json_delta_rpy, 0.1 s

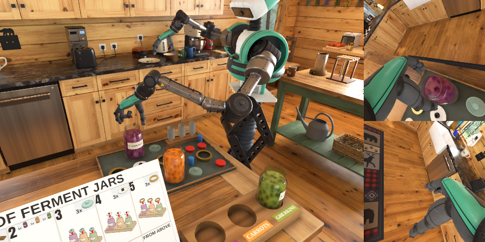R 433 -215 1273, -1 0 -100, 100 -7 0, 96, tips 15 -12 123, 21 106 124, 4 106 125, -13 107 122, -28 104 102. L 552 340 1100, 0 -1 -100, -98 22 0, 81, tips 15 1 125, 24 -95 126, 6 -95 126, -10 -40 66, -21 -39 60. Base. Camera 371 1212 1547, -3 -89 -46, -100 3 1

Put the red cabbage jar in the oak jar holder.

{"left": {"position": {"x": 0.1, "y": -0.1, "z": -6.0}, "grip": 0.76}}
